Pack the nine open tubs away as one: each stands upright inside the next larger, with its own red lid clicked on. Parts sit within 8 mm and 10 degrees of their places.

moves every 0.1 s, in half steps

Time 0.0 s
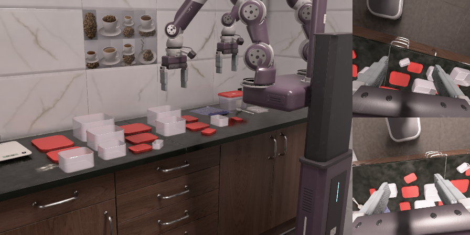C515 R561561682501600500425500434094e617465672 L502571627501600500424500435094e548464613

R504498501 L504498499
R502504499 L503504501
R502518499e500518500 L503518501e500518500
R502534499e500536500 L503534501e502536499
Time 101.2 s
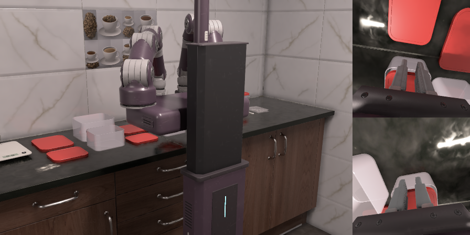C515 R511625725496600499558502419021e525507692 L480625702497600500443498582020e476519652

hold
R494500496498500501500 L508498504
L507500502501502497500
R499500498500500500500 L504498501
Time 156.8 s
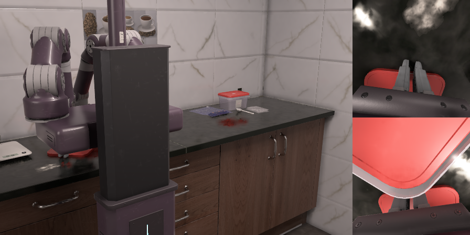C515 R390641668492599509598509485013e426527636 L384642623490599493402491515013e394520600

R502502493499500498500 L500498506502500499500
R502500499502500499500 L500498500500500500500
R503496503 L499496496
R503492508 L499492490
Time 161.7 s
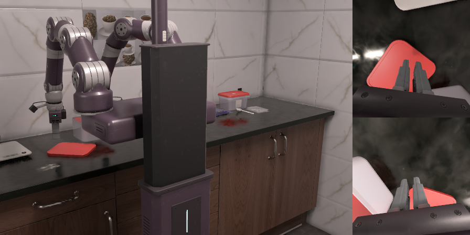C515 R421628660500600509529509405013e454511639 L371629645495600506471492595013e395511611

R493506451499534503500 L471504514502536499500
R491506450499534503500 L473506514501536497500
R489508451499534503500 L474506516501536497500
R487510452499534503500 L478508516502534499500
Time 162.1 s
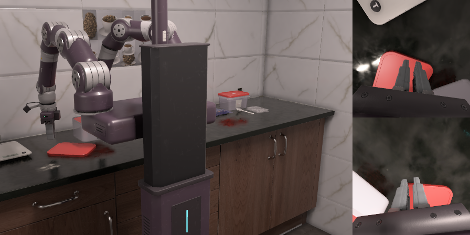C515 R418630650501600509505509401013e452512633 L365630648500600508497492600013e391515611

R487512458499530503500 L482510515500530500500
R487512464499526503500 L485512512500526500500
R493516473498518501500 L491516510500520500500
R495518480498512501500 L496516506500512500500
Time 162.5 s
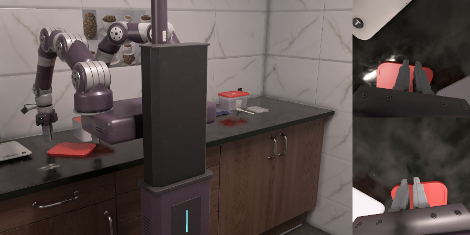C515 R416633643502600508488509401013e449515629 L362634650502600507514492599013e388520612

R499510490 L501510502500506500500
R501502496501502502500
hold
hold
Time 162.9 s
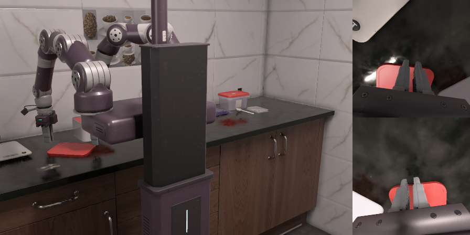C515 R415634642501600509486509401013e449517628 L362635651502600507515492599013e388522613

hold
hold
R503498501 L503498501
hold
R503498501
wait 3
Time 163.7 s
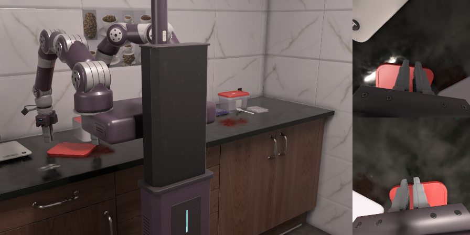C515 R415634643501600508486509401013e449516629 L362635651502600507515492599013e388522613

R501514497 L499512498
R501526496499500498500 L499526496503500501500
R501532496 L499532496
R501528497 L499528498
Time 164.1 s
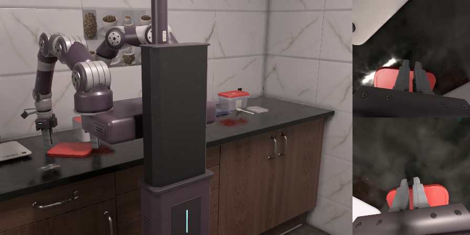C515 R415638642502600508486508401013e447520629 L362638650501600508515491598013e387525613

R502520499 L502520499500500500500
R502510499 L504510499
R496504501 L510502499
R490500501501500502500 L514498497
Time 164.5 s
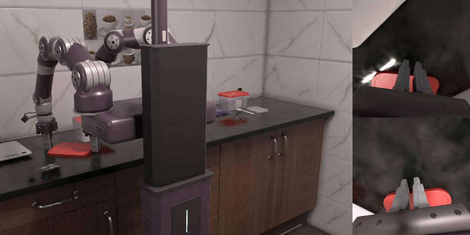C515 R415642642502600508486508401013e446523629 L362643650502600508515492598013e386528614

R488498502501500504500 L516498498499500498500
R490494501502500506500 L515496499498500494500
R490478501 L516482497
R489456504 L513462495
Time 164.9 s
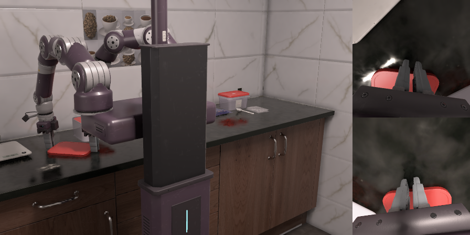C515 R414641642502600509486509401013e446523629 L363641651503600508515491598013e387526614

R490432508499496504500 L514438497499498496500
R493416515500494506500 L517422500499496496500
R493404528500492506500 L518410509499492496500
R496400542499488504500 L521406516498488494500
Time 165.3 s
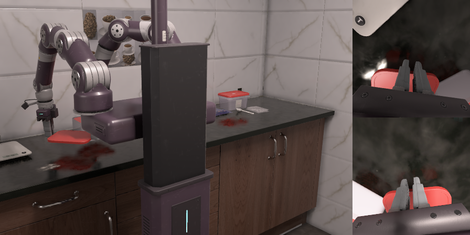C515 R414626645501600509489509401013e451511629 L363626652502600509512491599013e390515611

R499408562499480504500 L526414525498482494500
R501420580502476506500 L528428532498476494500
R502440595502472506500 L534448541498472494500
R501456604500468506500 L536464547498470494500
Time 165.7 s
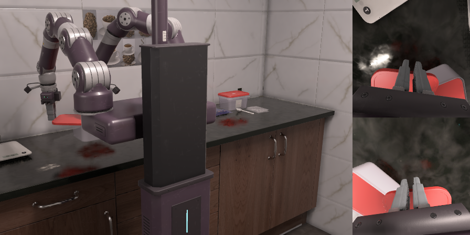C515 R417611660500600508505508400013e459501636 L366610659500600509495491599013e396507610

R500472608500466506500 L541484549499468492500
R497484611503466508500 L541494551499468492500
R494494610503466508500 L545502554500466494500
R494498608501466508500 L547506555502466493500
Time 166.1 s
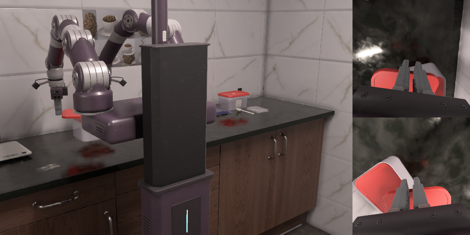C515 R420609683498600506529506404014e462504648 L370608669498600508472491596013e400510615

R493502606501466508500 L552510558502466493500
R492506603501466510500 L553512560502468493500
R489508589501468510500 L550512557502472493500
R487510572501472508500 L547512549504476492500
